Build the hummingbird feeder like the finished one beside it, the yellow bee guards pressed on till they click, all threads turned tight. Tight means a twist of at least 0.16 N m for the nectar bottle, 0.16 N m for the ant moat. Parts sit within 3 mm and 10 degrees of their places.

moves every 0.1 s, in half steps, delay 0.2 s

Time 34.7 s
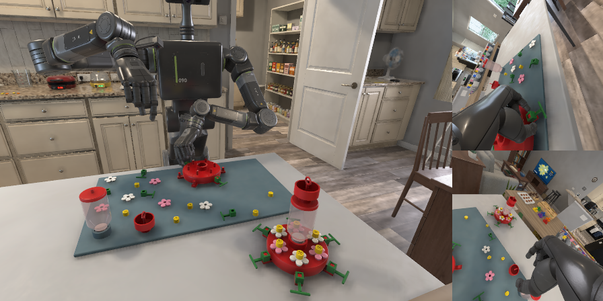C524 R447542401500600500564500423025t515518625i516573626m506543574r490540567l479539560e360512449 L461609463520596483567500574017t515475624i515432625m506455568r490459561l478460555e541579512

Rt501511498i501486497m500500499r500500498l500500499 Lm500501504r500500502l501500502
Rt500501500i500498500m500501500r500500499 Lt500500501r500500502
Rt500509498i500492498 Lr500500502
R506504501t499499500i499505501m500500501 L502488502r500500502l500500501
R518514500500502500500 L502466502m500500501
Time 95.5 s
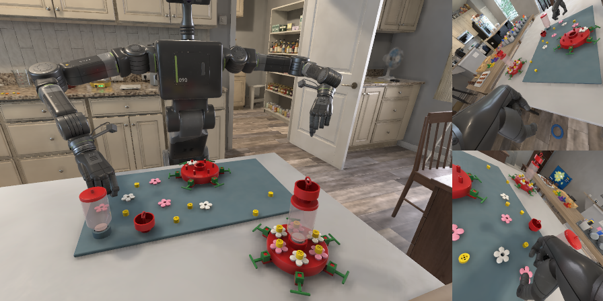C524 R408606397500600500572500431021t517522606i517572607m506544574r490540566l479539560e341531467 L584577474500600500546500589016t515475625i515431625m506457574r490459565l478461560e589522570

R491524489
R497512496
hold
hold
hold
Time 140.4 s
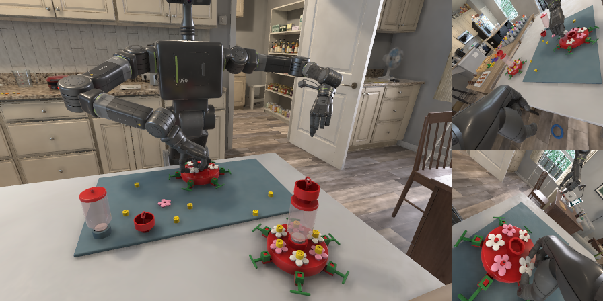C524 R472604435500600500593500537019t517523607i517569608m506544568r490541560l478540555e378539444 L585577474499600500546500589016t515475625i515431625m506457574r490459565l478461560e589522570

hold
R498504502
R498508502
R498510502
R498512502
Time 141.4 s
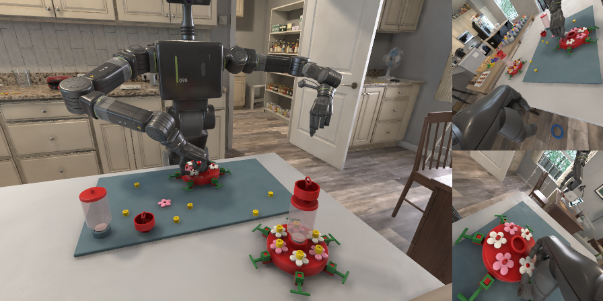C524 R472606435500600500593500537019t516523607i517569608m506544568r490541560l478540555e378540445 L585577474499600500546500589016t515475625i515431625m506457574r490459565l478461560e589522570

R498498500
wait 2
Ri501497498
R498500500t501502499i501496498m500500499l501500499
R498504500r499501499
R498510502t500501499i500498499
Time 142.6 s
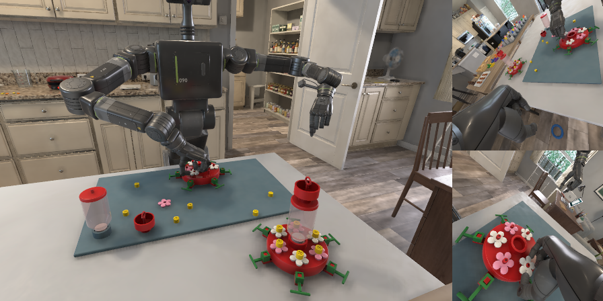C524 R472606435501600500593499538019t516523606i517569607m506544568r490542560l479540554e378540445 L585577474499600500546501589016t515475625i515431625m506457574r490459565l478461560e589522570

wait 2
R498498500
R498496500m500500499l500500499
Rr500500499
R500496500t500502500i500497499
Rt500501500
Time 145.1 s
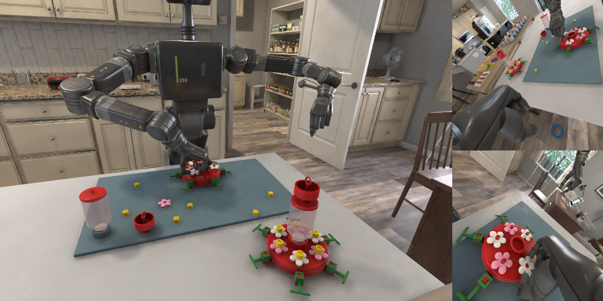C524 R473606435500600500593500537019t517522607i517568607m506544568r490542561l479540555e379540445 L585577474499600500546500589016t515475625i515431625m506457574r490459565l478461560e589522570

R498498500
hold
hold
R498498500
hold
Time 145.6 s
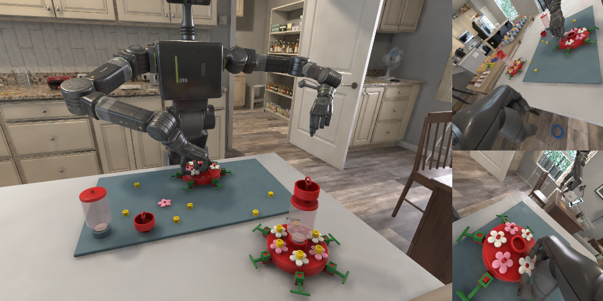C524 R473606435500600500593500537019t517522607i517568607m506544568r490542561l479540555e379541445 L585577474499600500546500589016t515475625i515431625m506457574r490459565l478461560e589522570

hold
hold
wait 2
R498496500
R500494500
hold
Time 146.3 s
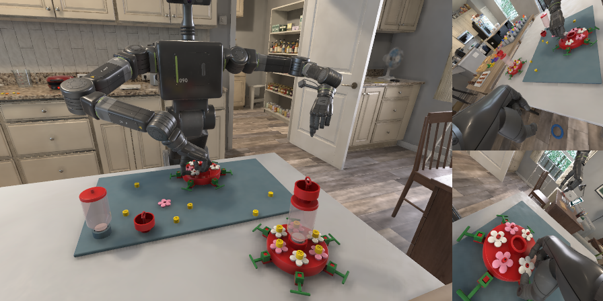C524 R473606435500600500593500537019t517522607i517568607m506544568r490542561l479540555e379541445 L585577474499600500546500589016t515475625i515431625m506457574r490459565l478461560e589522570

R502498500
R500504500t500502498i500499500
R500510500
R498512500
R498498500
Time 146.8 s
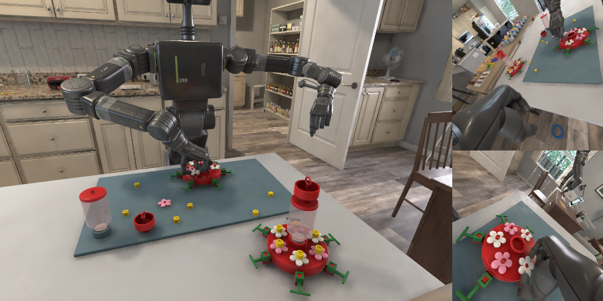C524 R473606435500600500593500537019t517523607i517568607m506544568r490542561l479540555e380541445 L585577474499600500546500589016t515475625i515431625m506457574r490459565l478461560e589522570

hold
hold
hold
R498500502
hold
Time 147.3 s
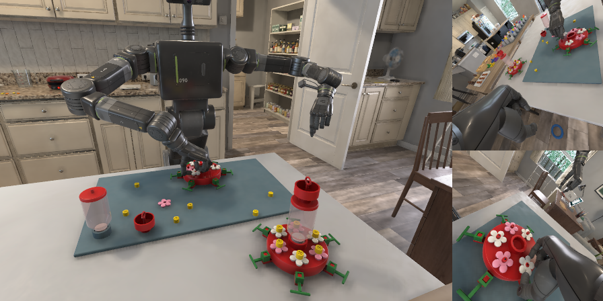C524 R473606435500600500593500537019t517523606i517569608m506544568r490542561l479540555e380541445 L585577474499600500546500589016t515475625i515431625m506457574r490459565l478461560e589522570

hold
R498498502
R498496502
R500496500t500501500i500497499m500500499r500500499l500500499
R502496500
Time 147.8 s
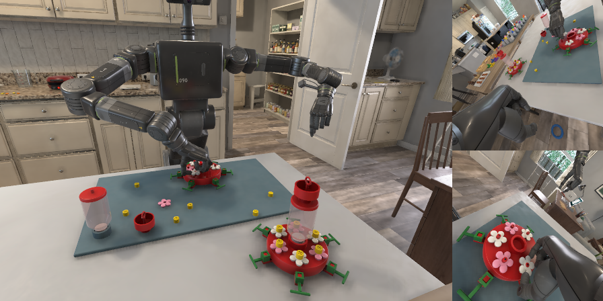C524 R473606435500600500593500537019t517523606i517569608m506544568r490542561l479540555e379541445 L585577474499600500546500589016t515475625i515431625m506457574r490459565l478461560e589522570

R502500500
R500504500
R498510500m500500501r500500501l500500501
R498514500
R498498500
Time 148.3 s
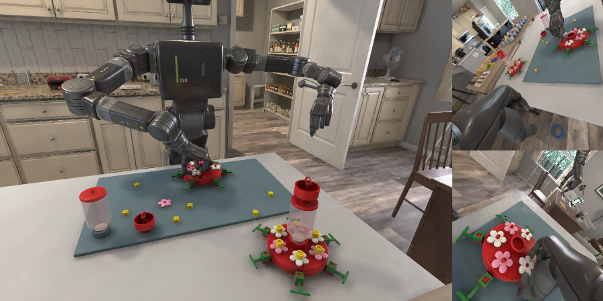C524 R474606435500600500593500537018t517523607i517568607m506544567r490541560l478540554e380541445 L585577474499600500546500589016t515475625i515431625m506457574r490459565l478461560e589522570

hold
hold
Rt500502499i500497500r500500499
hold
Rt500502500i500498500
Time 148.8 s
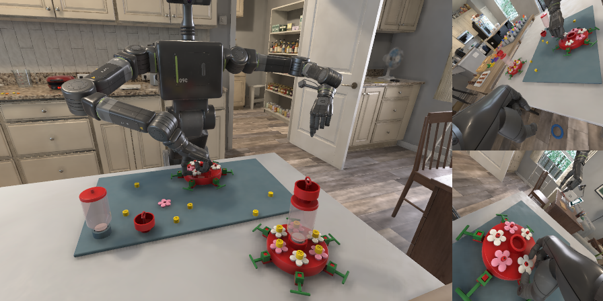C524 R474606434500600500593500537016t517524606i517567607m506544568r490541561l478540555e380541445 L585577474499600500546500589016t515475625i515431625m506457574r490459565l478461560e589522570

Rt501502500
hold
Rt500500499i500499500
Rt500499499i500501500
Rt500498500i500502500
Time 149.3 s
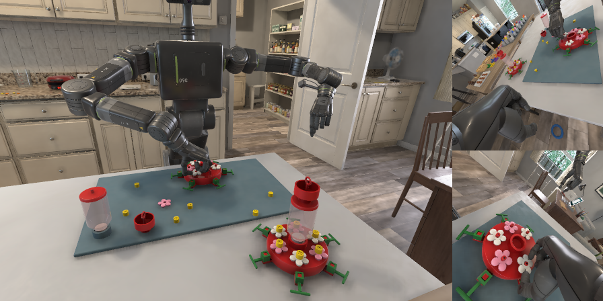C524 R473606434500600500593500537015t517525607i517566608m506544568r490541560l478540555e380541444 L585577474499600500546500589016t515475625i515431625m506457574r490459565l478461560e589522570

Rt500497500i500503500
Rt500497500i500503500
Rt499496500i499505500
Rt499498500
Ri499504500
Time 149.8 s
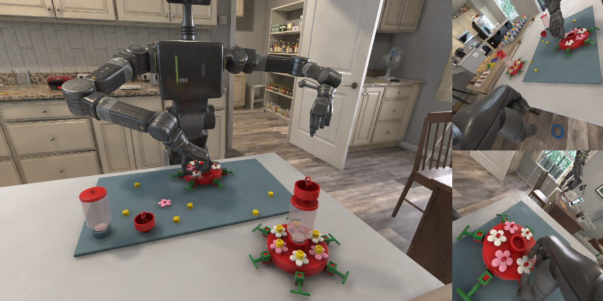C524 R474606435500600500593500537021t516521606i517570607m506544568r490541560l478540555e380541445 L585577474499600500546500589016t515475625i515431625m506457574r490459565l478461560e589522570

hold
R498494500
R498478500
R496462498500502500500m500500501r500500501l500500501
R488458484500512500500t501500500m500500503r500499503l500499502
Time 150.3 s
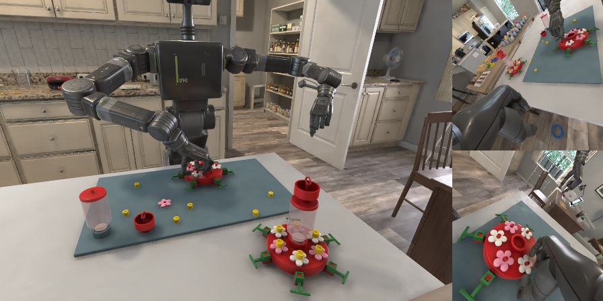C524 R474605435500600500593500537024t515520606i516574607m506544568r490541560l478540555e380541444 L585577474499600500546500589016t515475625i515431625m506457574r490459565l478461560e589522570

R474468467500526500500m500500504r500499504l501499503
R460486445500542500500m500500504r500499503l501499503
R449500427500554500500m500500503r500500502
R444512418500562500500r500500502e456486515
R444518418500562500500l500500501
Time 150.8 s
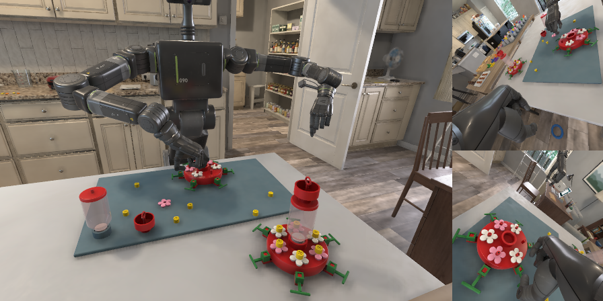C524 R467599425500600500599500513024t516520606i516574607m506544573r490540564l479539559e372537446 L585577474499600500546500589016t515475625i515431625m506457574r490459565l478461560e589522570

R446522419500562500500
R449524427500558500500
R455524438498548500500
R467524456498536500500
R479528473498520500500
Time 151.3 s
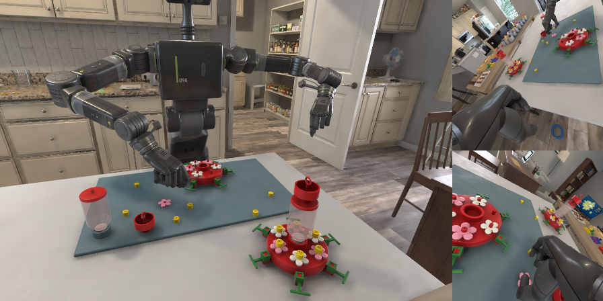C524 R455605406500600501594500465024t516520606i516574607m506544574r490540566l478539560e366536449 L585577474499600500546500589016t515475625i515431625m506457574r490459565l478461560e589522570

R488530486500510500500
R495520493
R496510498
hold
hold
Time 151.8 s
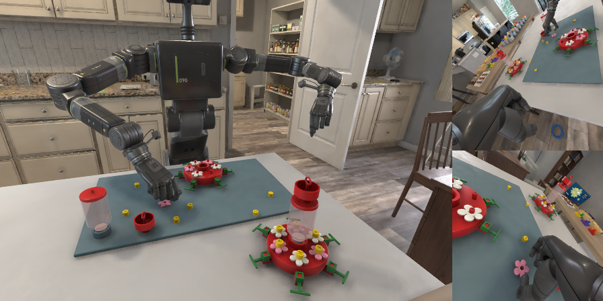C524 R452610402500600500590500456024t516520606i516574607m506544574r490540566l479539560e366538449 L585577474499600500546500589016t515475625i515431625m506457574r490459565l478461560e589522570

hold
R500508502t500497501i500504500
R500518502500498500500
R500528502
R500528502t500499500
R498522502
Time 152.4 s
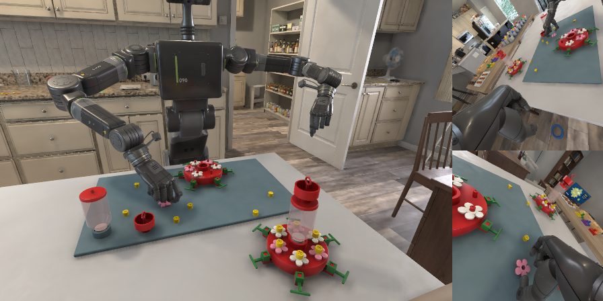C524 R452613402500600500590500456028t516517607i516577607m506544574r490540566l479539560e367540449 L585577474499600500546500589016t515475625i515431625m506457574r490459565l478461560e589522570

R498514500
hold
Ri499500500
Rt499500500
hold
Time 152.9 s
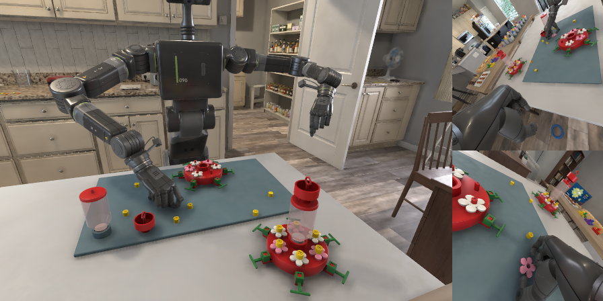C524 R452617403500600500590500457029t516517607i516578607m506544574r490540566l479539560e368541450 L585577474499600500546501589016t515475625i515431625m506457574r490459565l478461560e589522570

hold
Rt500506499i500495500
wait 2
Ri501495500
hold
Rt501501501i501496501
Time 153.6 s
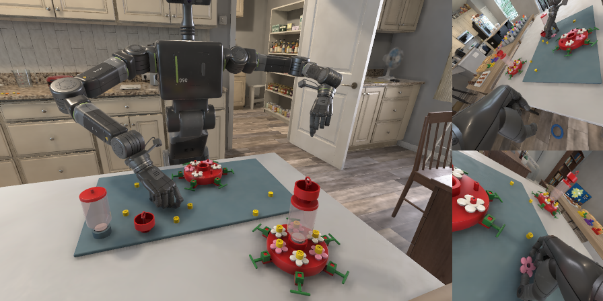C524 R453617402500600500590500457022t516522606i516574607m506544574r490540566l479539560e368542450 L585577474499600500546500589016t515475625i515431625m506457574r490459565l478461560e589522570

Rt500498500i500500501
Rt500501500i500498500m500500498r500500498l500500498
R496496503t500501499i500497499m500500497r500500497l501500497e499490496
R498484504500498502500t500503499i500495499m500500497
R508468513500488500500t500503499m500500497r500500497l501501497
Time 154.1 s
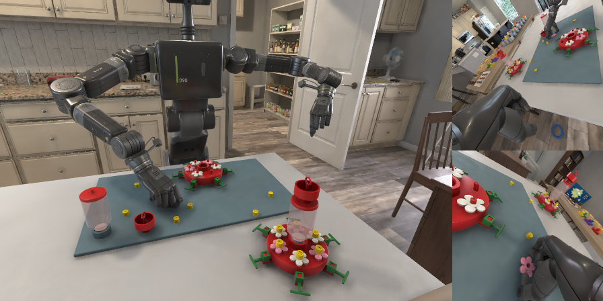C524 R452617402500600500590500457021t516522606i517571607m506544573r490540565l478539558e368541449 L585577474499600500546500589016t515475625i515431625m506457574r490459565l478461560e589522570

R525460527500474500500t500504499m500500497r500500497
R543458546500458500500m500500497l500500498
R559462564500446500500i501496499m500500497r500500497l500500498
R568464573500440500500m500500497r500501498
R571468577500438500500
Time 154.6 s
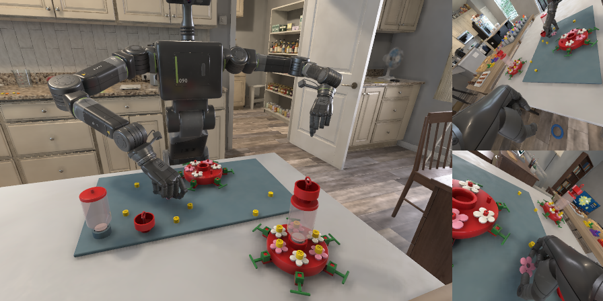C524 R458610409499600500597501475019t516523606i517570607m506544568r490540560l479540555e370538447 L585577474499600500546500589016t515475625i515431625m506457574r490459565l478461560e589522570

R573470578500438500500m500501498r499501499l500501499
R573472578500436500500e567500480
R569476575502440500500e571500481
R562482568502446500500r500501499l500501499e570502485
R551492559502456498500e562508489
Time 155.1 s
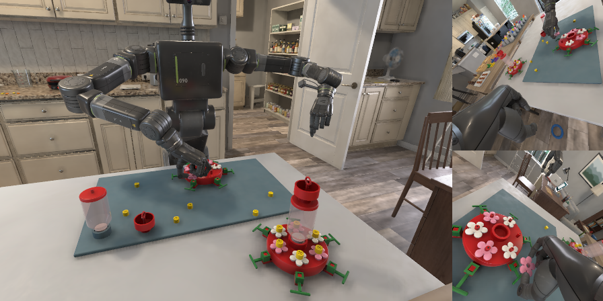C524 R476602427499600499596501527019t516523606i517570607m506545564r490541558l478541553e384539443 L585577474499600500546500589016t515475625i515431625m506457574r490459565l478461560e589522570

R539498545500470498500
R523506529500484500500
R510510515500492500500
R501510504
hold
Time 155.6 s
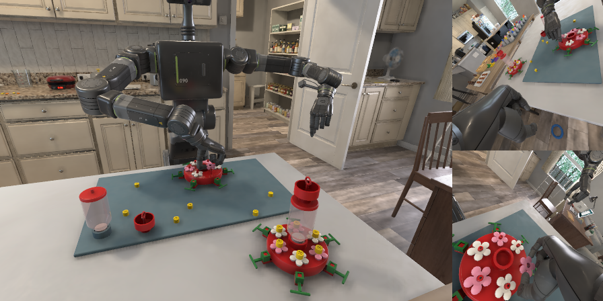C524 R486602438499600500585501553019t516523606i517570607m506545564r490542557l478542552e394540441 L585577474499600500546500589016t515475625i515431625m506457574r490459565l478461560e589522570

hold
R498500500
hold
hold
hold
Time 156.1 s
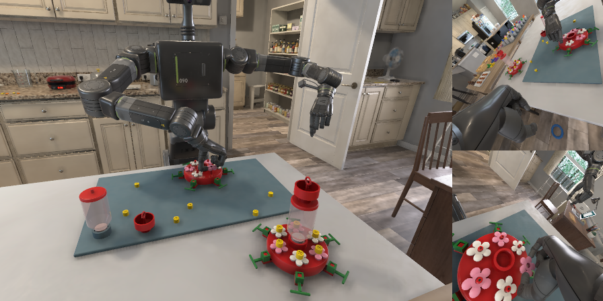C524 R487603438500600500585500553019t516523606i517570607m506545564r490542557l478542552e394541441 L585577474499600500546500589016t515475625i515431625m506457574r490459565l478461560e589522570

R498498502500502500500
R498498500500508500500
R496498500500514500500
R496498500500514500500
R498500500
hold
